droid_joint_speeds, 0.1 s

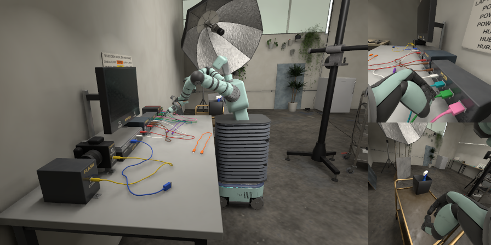R joints 142 84 -127 118 -144 148 -37, 440 -409 142, 29 -41 -87, -82 -57 0, 0, tips 14 32 91, 16 47 91, 5 37 62. L joints 127 62 -126 116 -164 101 -14, 619 284 68, 77 -1 -64, -2 -100 0, 0, tips 18 -37 68, 14 -40 104, 5 -37 62. Torso joints 133. Base. Camera 315 1719 423, 10 -96 -27, -100 -9 -2

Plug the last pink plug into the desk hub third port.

[0.01, 0.00, 0.00, 0.01, 0.00, 0.01, 0.00, 1.00, 0.000, 0.000, 0.000, 0.000, 0.000, 0.000, 0.000, 0.000, 0.000, -0.13, -0.15, 0.06, -0.24, 0.08, -0.06, -0.02, 1.00, 0.000, 0.000, 0.000, 0.000, 0.000, 0.000, 0.000, 0.000, 0.000, 0.000, 0.000, 0.000, 0.00]
